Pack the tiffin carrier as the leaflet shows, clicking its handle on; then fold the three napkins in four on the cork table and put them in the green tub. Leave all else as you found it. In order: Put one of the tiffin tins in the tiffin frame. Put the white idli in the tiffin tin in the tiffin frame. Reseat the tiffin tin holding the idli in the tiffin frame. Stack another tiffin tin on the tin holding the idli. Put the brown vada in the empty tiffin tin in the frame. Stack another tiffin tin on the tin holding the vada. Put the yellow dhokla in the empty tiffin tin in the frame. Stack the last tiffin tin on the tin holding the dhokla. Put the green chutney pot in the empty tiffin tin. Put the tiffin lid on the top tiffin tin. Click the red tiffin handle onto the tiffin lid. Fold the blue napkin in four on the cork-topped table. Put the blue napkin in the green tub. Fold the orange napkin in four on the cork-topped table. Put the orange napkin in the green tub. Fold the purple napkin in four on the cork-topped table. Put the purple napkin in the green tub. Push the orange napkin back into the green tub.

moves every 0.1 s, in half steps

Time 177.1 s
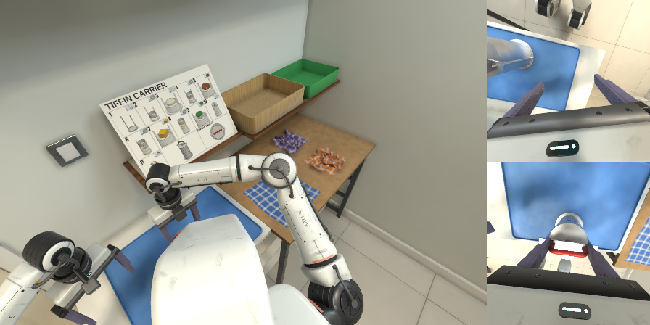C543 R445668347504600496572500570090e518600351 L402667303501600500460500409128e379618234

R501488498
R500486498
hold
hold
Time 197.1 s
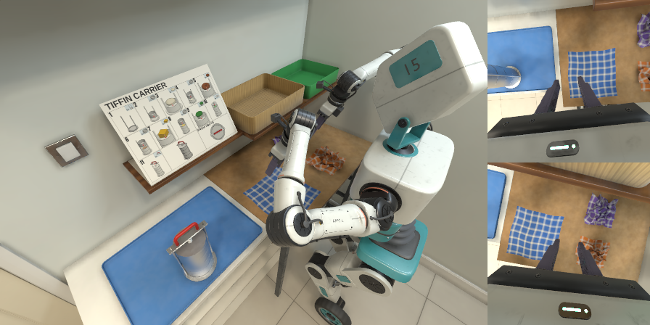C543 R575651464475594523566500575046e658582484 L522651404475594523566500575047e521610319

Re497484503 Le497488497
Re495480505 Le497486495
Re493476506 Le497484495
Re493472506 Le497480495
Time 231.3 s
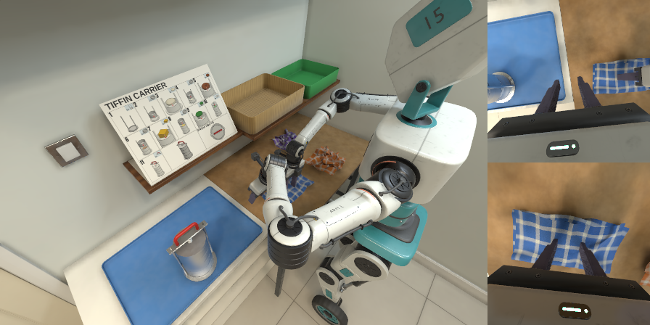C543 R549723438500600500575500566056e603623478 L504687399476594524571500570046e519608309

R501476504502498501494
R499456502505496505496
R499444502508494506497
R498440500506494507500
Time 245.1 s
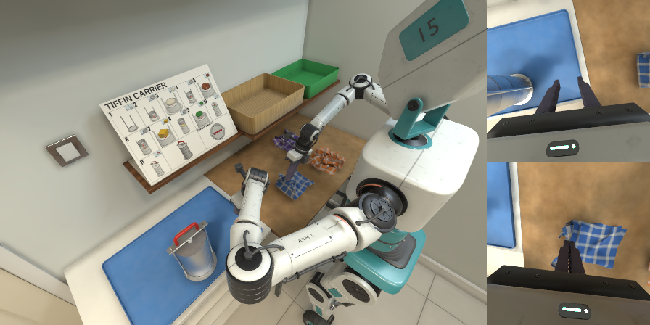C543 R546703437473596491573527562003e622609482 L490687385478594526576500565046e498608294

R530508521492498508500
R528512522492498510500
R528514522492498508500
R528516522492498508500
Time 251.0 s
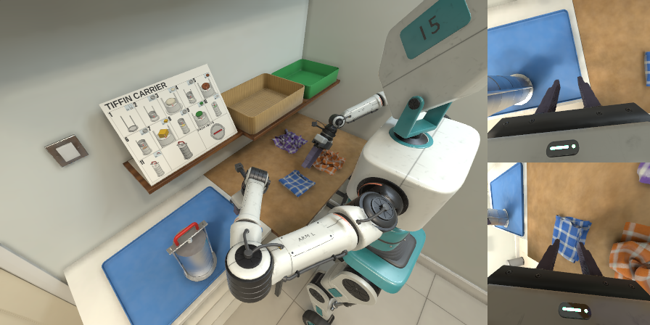C543 R571704457450580467560559554046e674619486 L490687385478594526576500565046e498608295

R479508483510502483500e439478513
R476512479512502481500e427478512
R474512480515502478500e416482509
R474510478515502478500e410482502
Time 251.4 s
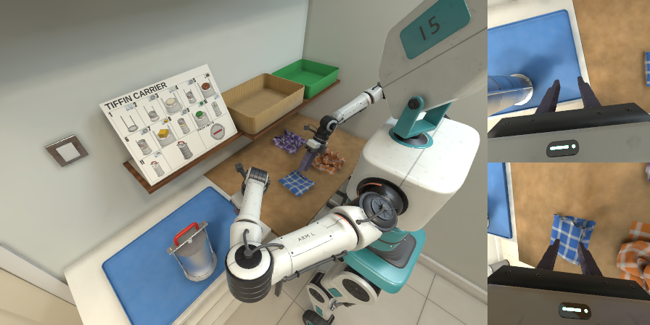C543 R565706452463590476569544558046e658615489 L490687385478594526576500565046e498608295

R472510478515502478500
R474510478515502478500
R473508476516504480500
R473510476516502480500
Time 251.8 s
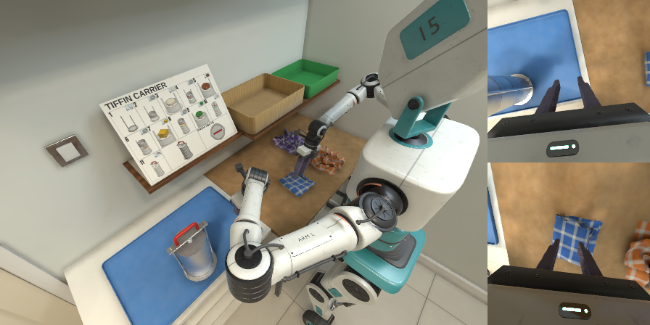C543 R559709447478597488576524561046e637611487 L490687385477594526576500565046e498608295

R474510478515502478500
R474510478515502478500
R475512475515502478500
R475516475513502478500
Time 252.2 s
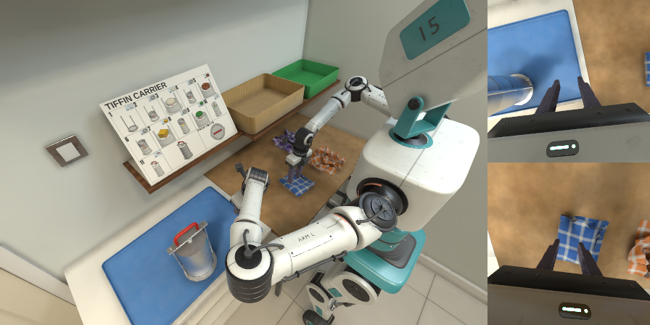C543 R553711442496600499579504561046e616610479 L490687385477594526576500565046e498608295

R475530475510502481500
R480542476507502486500
R488544484
R492538494502500500500
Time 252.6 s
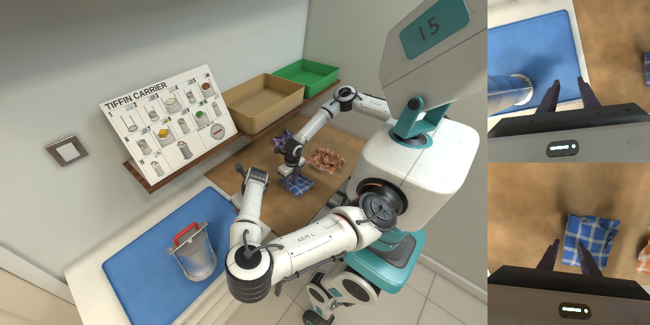C543 R550720438505600504580494560046e604616470 L490687385478594526576500565046e498608295

R498530499
R500520500
hold
hold
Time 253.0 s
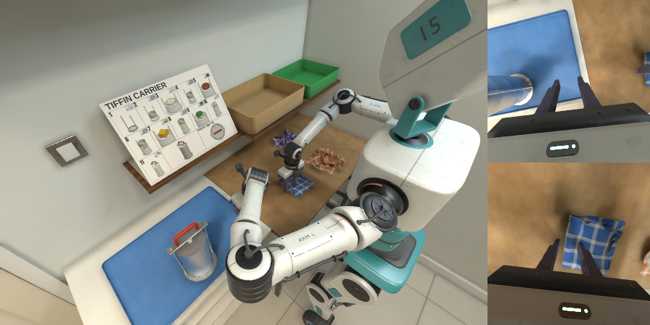C543 R549723438505600504580494560046e603619469 L490687385478594526576500565046e498608295

hold
R500506500500500500494
R500506502
hold
hold
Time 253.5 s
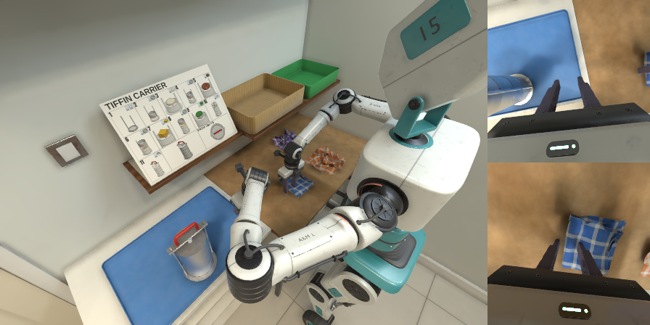C543 R549723438504600503580495560042e603619469 L490687385478594526576500565046e498608295

hold
hold
R503506503502500500495
R505506505
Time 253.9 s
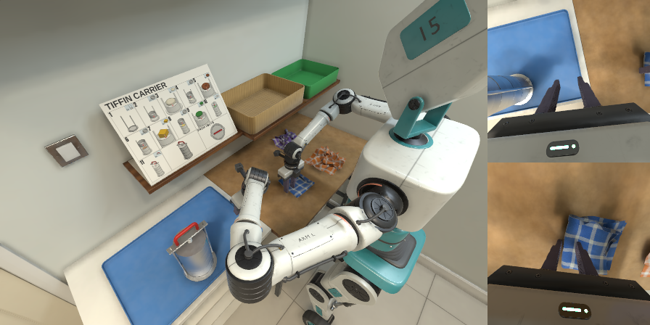C543 R549723438504600503580495560035e603619469 L490687385478594526576500565046e498608295

R508506506501500498494
R508506508
R508506508500500498494
R510506508
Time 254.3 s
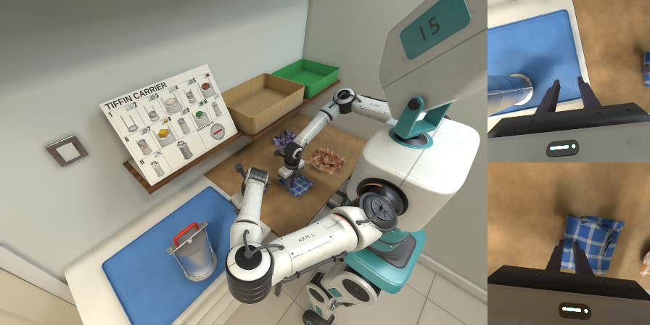C543 R550723438505600503580494560024e604619470 L490687385478594526576500565046e498608295

R508506506502500500494
R508506506
R507506504500500500495
R510506506
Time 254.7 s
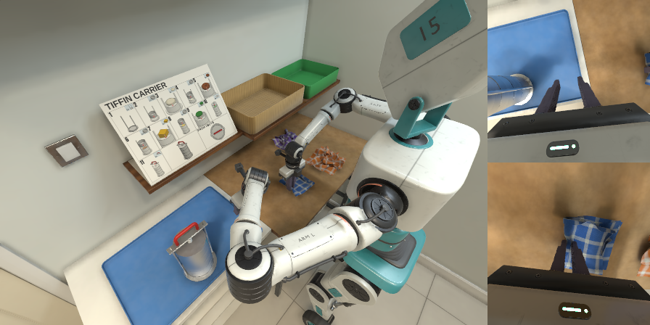C543 R551723439504600504580494560013e604618470 L490687385478594526576500565046e498608295

R508506506500500498495
R508506506500500498500
R508508506500500500497
R510508508
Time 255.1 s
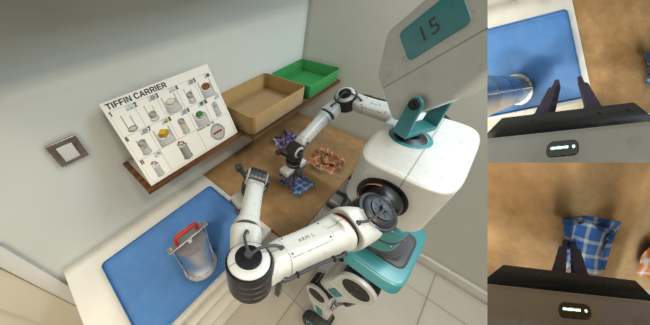C543 R552723440504600504580494560009e605618471 L490687385478594526576500565046e498608295

R510508508500500498497
hold
R507508504
hold
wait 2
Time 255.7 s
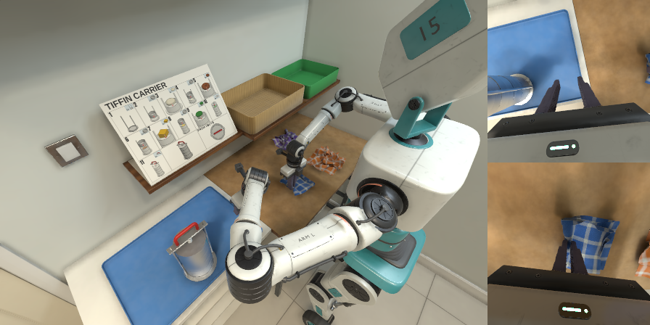C543 R552723440504600504580494560009e606618471 L490687385478594526576500565046e498608295

R510500506
R513490509
R515476511500502500500
R517462512499502502500e525466518
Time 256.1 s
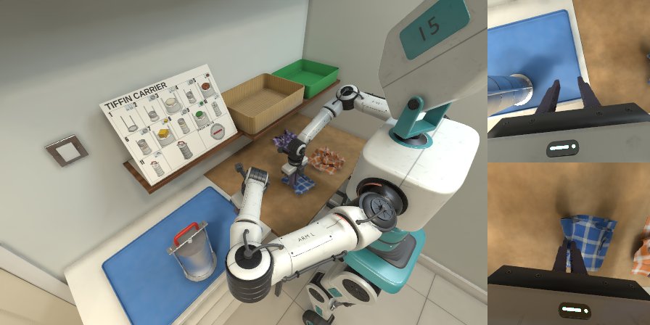C543 R555720442505600504580494560009e608616473 L490687386478594526576500565046e498608295

R522448515499502502500
R525440518499504502500
R525434518498506500500
R525432518498508500500
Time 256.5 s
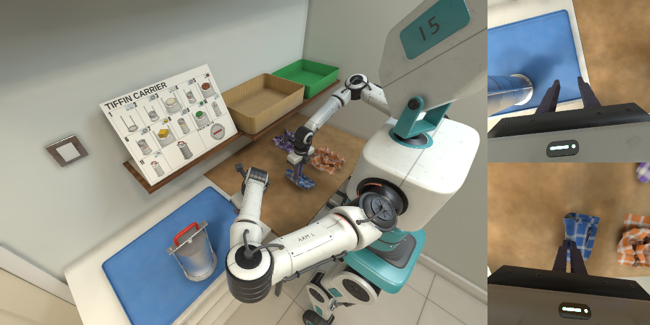C543 R560707446503600502582496557009e616607478 L490687385478594526576500565046e498608295

R521430517499512502500
R521428517498514500500
R521428517498516500500
R521430517499516502500
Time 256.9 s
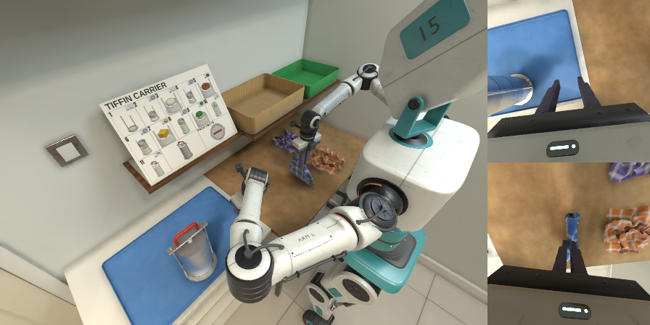C543 R565691450501600501587499548009e627598482 L490687385478594526576500565046e498608295

R519434520499516502500e547462507
R522436523499518504500
R524438529500520506497
R523442533498524509500
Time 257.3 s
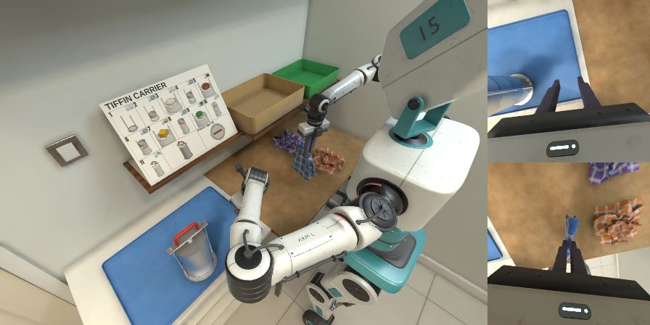C543 R570676455496600500593503536008e639591483 L490687385478594526576500565046e498608295

R526444537499524511500
R526444539500524510500
R526446537500524510500
R526446537500524510500
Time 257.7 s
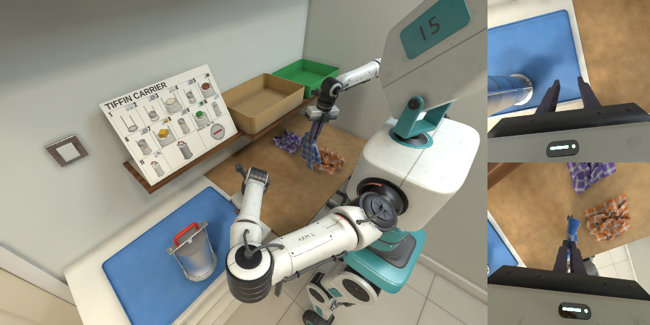C543 R575664463488599501598512517007e655588484 L490687385478594526576500565046e498608295

R526444539500524510500
R527444541500524508500e555490490
R526446539500524508500
R526446539500524510497
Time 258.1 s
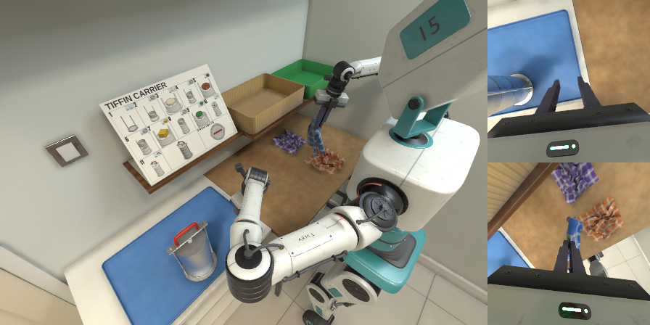C543 R581651472480598505598520499006e669587482 L490687385478594526576500565046e498608295

R526444539500524510504
R526444539500524510504
R526444539500524510500
R527444541500524510500
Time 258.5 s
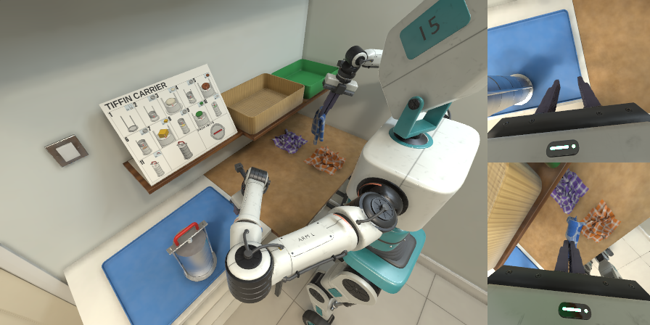C543 R587639481473596509594528481004e679588480 L490687385478594526576500565046e498608295

R527444541500524510500
R525444541500524510500
R523446544501524512500
R522446548503522514500
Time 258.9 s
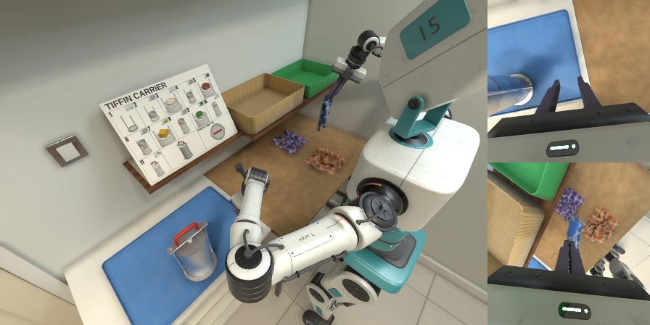C543 R593626490467593514586536464003e686590478 L490687385478594526576500565046e498608295

R521446552507520513500e524500488
R517446553510518514500e522500488
R516446558512516516500e522504490
R515446560513514517500
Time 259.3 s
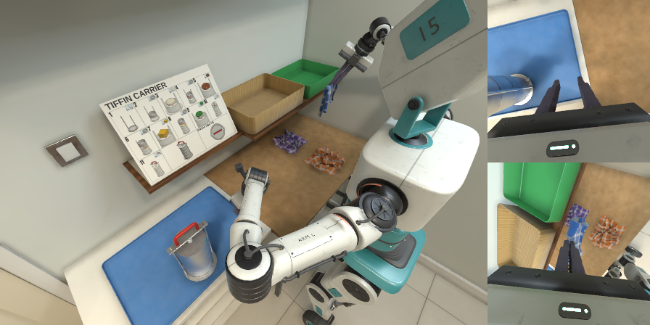C543 R598614502459588525576548456003e691590475 L490687385478594526576500565046e498608295

R515448560513516517500
R515446560513516517500
R517446560512516516500
R517448560512516516500
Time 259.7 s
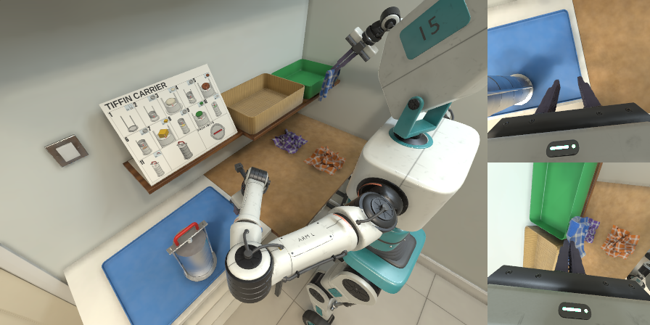C543 R601602515452579538563561452003e693592474 L490687385478594526576500565046e498608295

R516450556512514516500
R515452552512514514500
R513460544509512512500
R508468533509508510500
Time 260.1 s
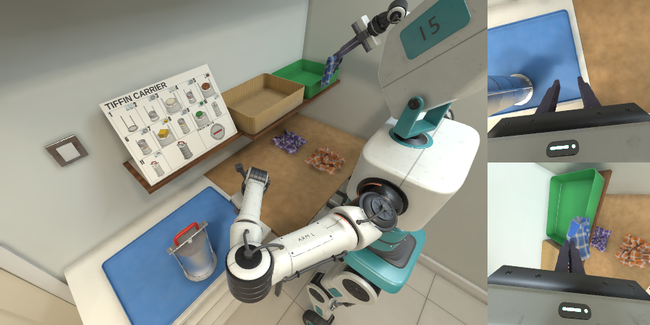C543 R605592527449570549551571452003e694592474 L490687385478594526576500565046e498608295

R506478523506506507500
R503486514503504503500
R501494506502502501500
R500498502
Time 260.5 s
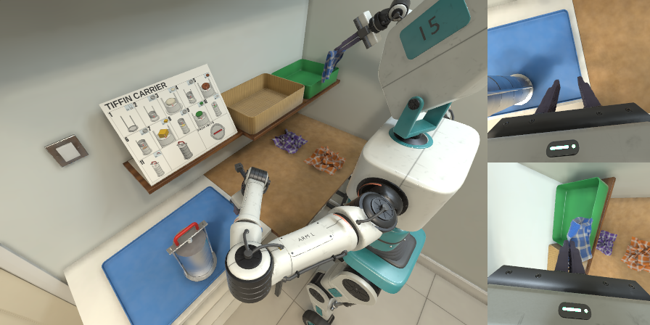C543 R606588530448567553547574453003e694592474 L490687385478594526576500565046e498608295

hold
hold
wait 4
R491502504500500502500
R482502511501500504500
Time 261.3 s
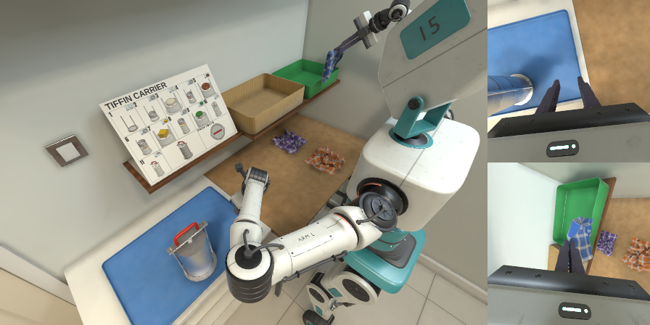C543 R605588531448567553547575453003e694592474 L490687385478594526576500565046e498608295

R472502519503500503500
R463502526505500505500
R458502529505500505500e483486504
R456502530505500505500
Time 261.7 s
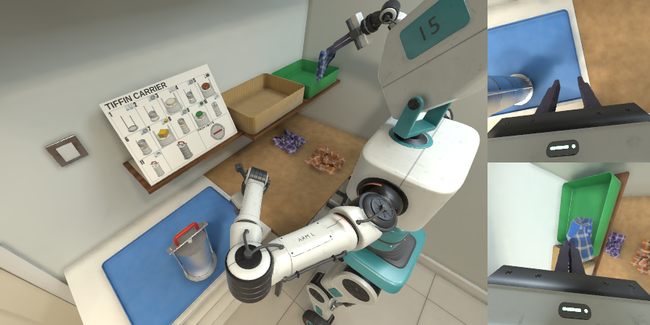C543 R597589536446564555545577455003e690590475 L490687385478594526576500565046e498608295

R456500530506500507500
R454502532506500507500
R454502532506500507500
R456502530505502505500
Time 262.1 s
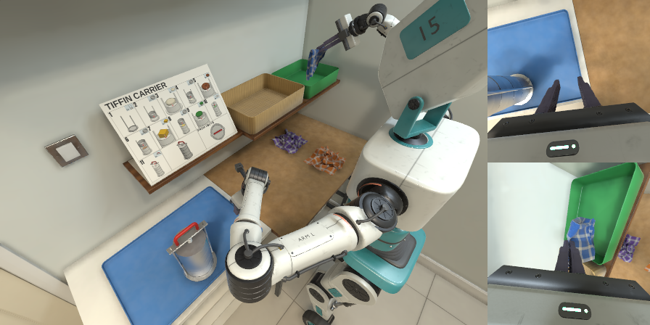C543 R587589543443559557541581458003e684588478 L490687385478594526576500565046e498608295

R456502530505502505500
R458506531505500505500
R461510534505500505500
R464514536
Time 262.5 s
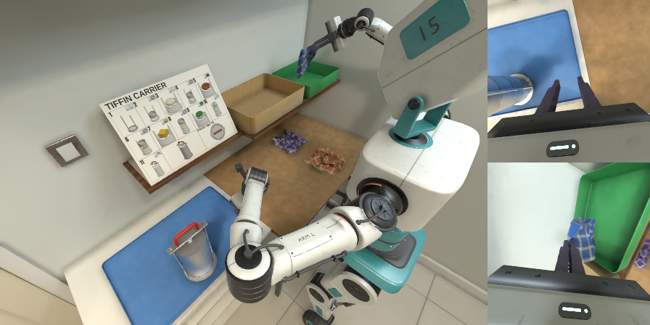C543 R578591550442555559539583461003e677587480 L490687385478594526576500565046e498608295

R464516536503500503500e469496508
R464516536503500503500e470496505
R466516535505500503500
R466516535505500503500
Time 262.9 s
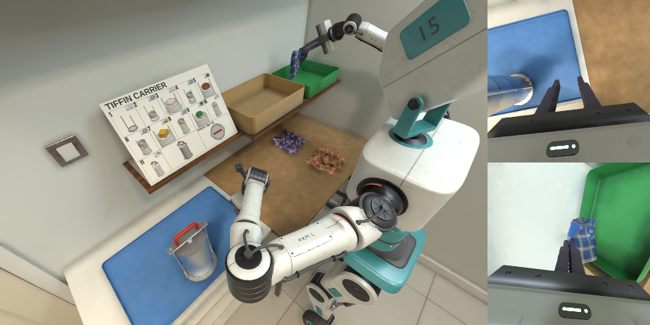C543 R570594558440553560537585463003e670586482 L490687385478594526576500565046e498608295

R464516536503500503500
R464516536503500503500
R467520533
R470526528
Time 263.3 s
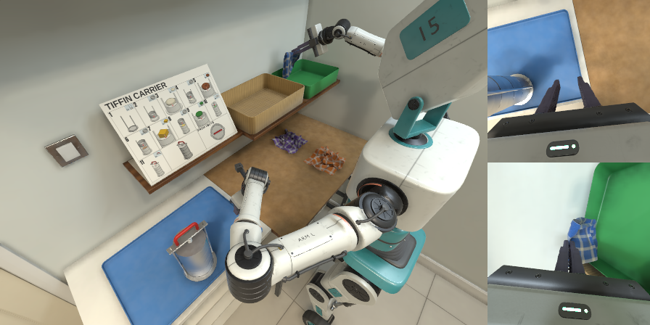C543 R562599566439551561536586464003e661588484 L490687385478594526576500565046e498608295

R475534525500500500500
R477542524498500499500
R481544521498500499500
R487542514497500497500
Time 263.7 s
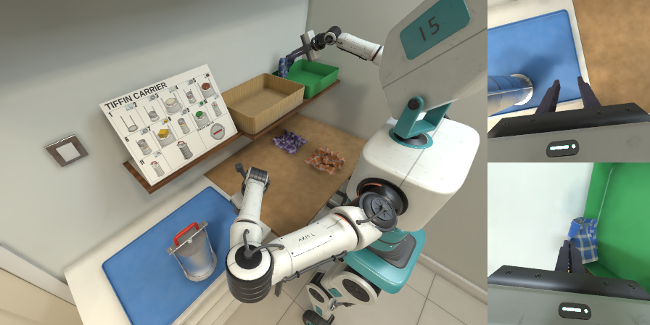C543 R557607572440552560537585463003e654591485 L490687385478594526576500565046e498608295

R501542498494500493500
R516542484491502490500
R527542475489502488500
R528542472487500489500
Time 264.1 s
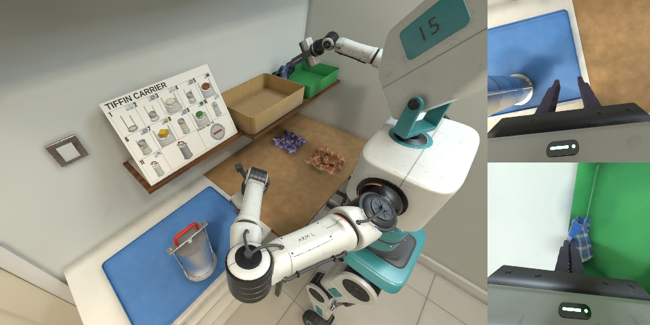C543 R559617569444560558542580458003e655592485 L490687385478594526576500565046e498608295

R530542472487498489500
R530542470486498487500e520494497
R530542470488500486500e518494498
R528542470489500488500
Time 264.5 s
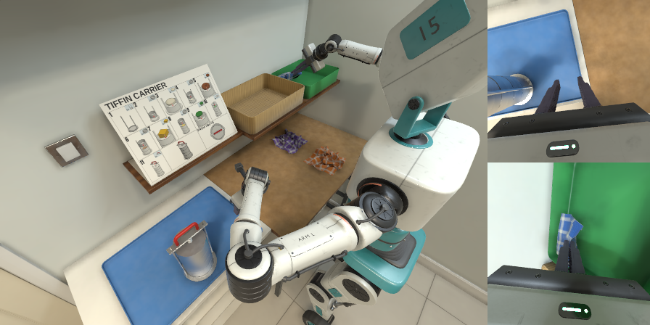C543 R566626563450569551549572451003e660592485 L490687385478594526576500565046e498608295

R528542472487500489500
R527538475486500487500
R521532478488500486500
R518528481489500490500
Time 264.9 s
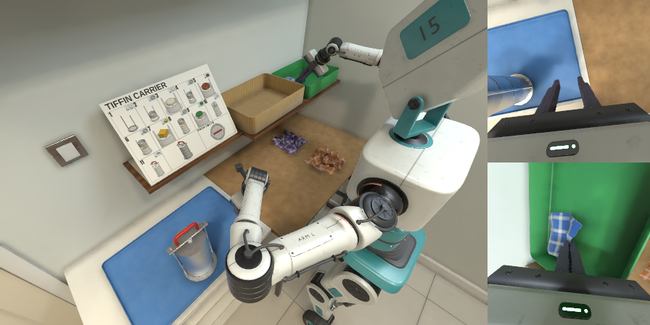C543 R571634557456578545555562445003e662593485 L490687385478594526576500565046e498608295

R513522486492500492500
R510514491495500495500
hold
hold
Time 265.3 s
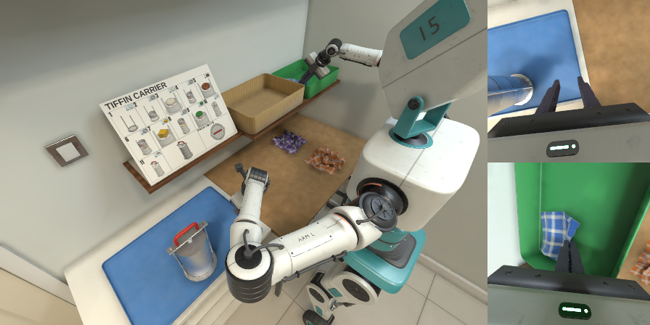C543 R573638555459582541557558442003e663593485 L490687385478594526576500565046e498608295

hold
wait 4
R502502500497500497500
R507502496495500495500
R512504491492502494500
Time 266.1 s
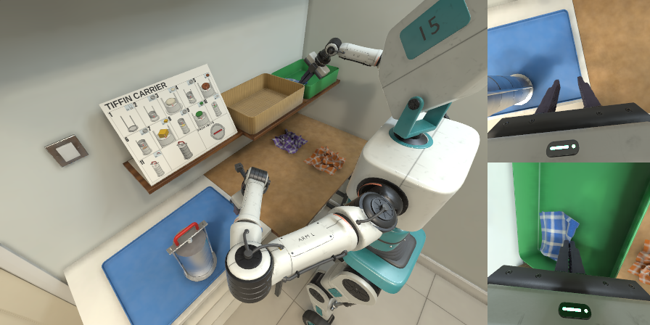C543 R574638554461583539559556441003e662593485 L490687385478594526576500565046e498608295

R517506487492502492500
R517508487492500492500
R516506488492498492500
R512504491494500493500
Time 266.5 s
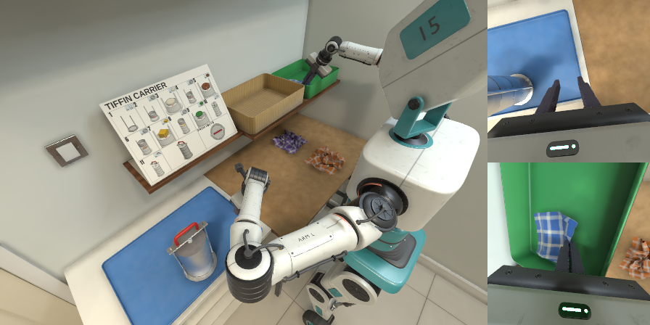C543 R578639552466588534562548438003e661592485 L490687385478594526576500565046e498608295

R507504494495500495500
R503504497497500497500
hold
hold
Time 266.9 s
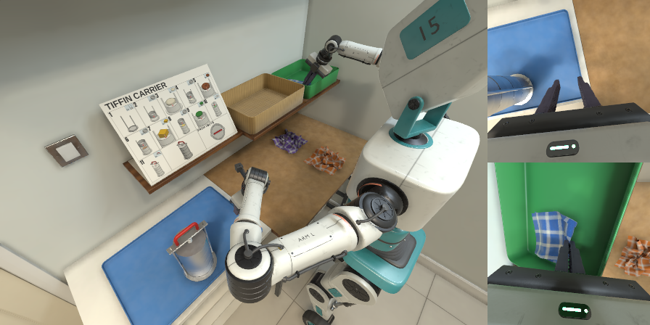C543 R579640551468589533563546437003e660592485 L490687385478594526576500565046e498608295

R500502502500500500517
R499500502500500500527
R495498505
R493496506
hold
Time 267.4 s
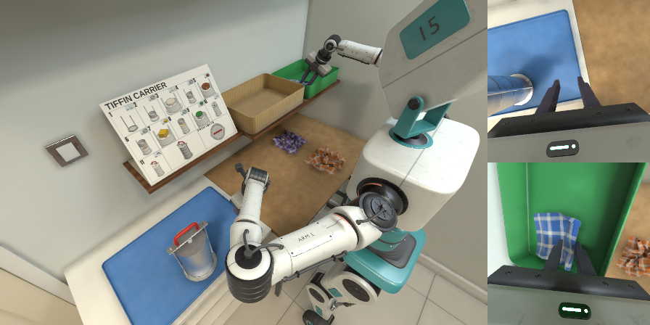C543 R578639552468589532563545437030e659592485 L490687385478594526576500565046e498608295

R501494498
R508486492
R513476486
R516464484
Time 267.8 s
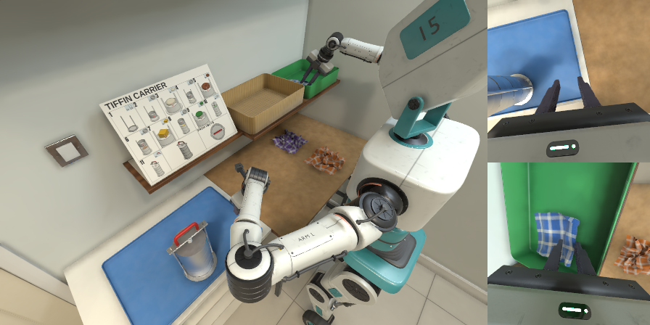C543 R580635550468589533563546437030e661591485 L490687385478594526576500565046e498608295

R516452484
R513438486
R512428489
R510430489
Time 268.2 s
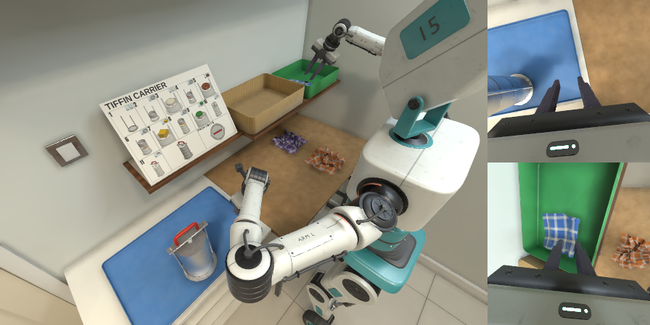C543 R583621547468589533563546437030e662586483 L490687385478594526576500565046e498608295

R508444492
R503468495
hold
hold
hold
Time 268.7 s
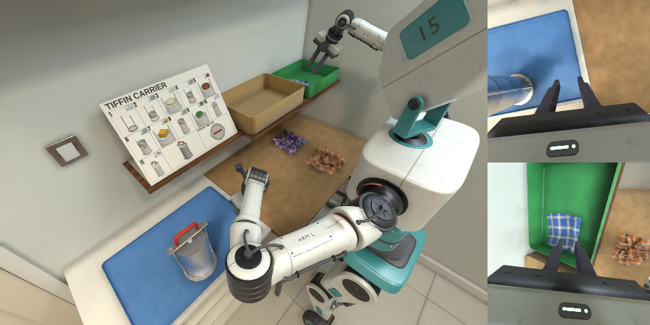C543 R583615546468589532563546437030e661583482 L490687385478594526576500565046e498608295

hold
hold
R502502501
hold
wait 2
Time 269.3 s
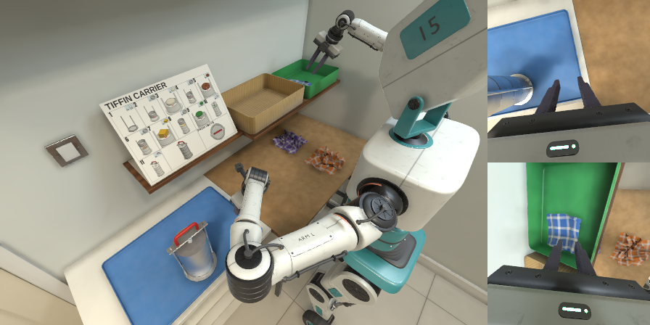C543 R584615546468589533563546437030e661583482 L490687385478594526576500565046e498608295

R498510500498500499500e492494500
R497520503495500495506
R493530504492500492500
R489542507491500490510
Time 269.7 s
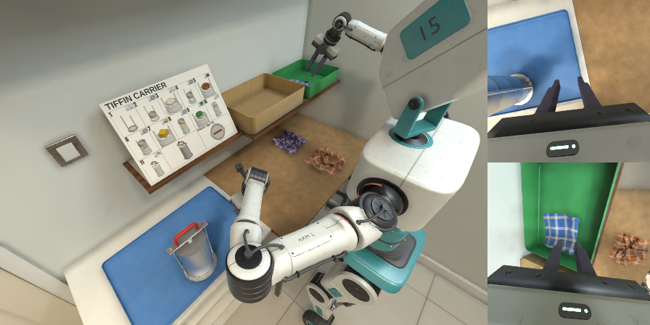C543 R583619546471591529564541435030e657583482 L490687385478594526576500565046e498608295

R489546507489500488500
R491548506489500488512
R491550506492500492500
R492550508495500495500
